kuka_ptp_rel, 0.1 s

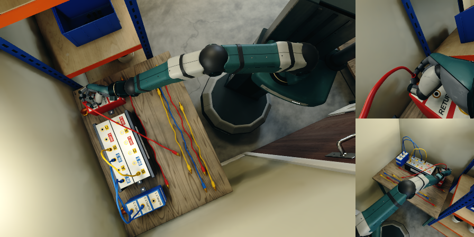R joints 59 70 59 -25 75, 538 -717 132, 88 -33 -34, -33 -94 7, 2, tips 17 34 106, 19 57 107, 6 45 62. Torso joints 657. Base. Camera 522 -269 1032, -11 -6 -99, -42 91 -1

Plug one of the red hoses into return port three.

PTP_REL {A1 0.01, A2 -0.76, A3 -0.26, A4 3.60, A5 1.32}
GRIP(0.0)
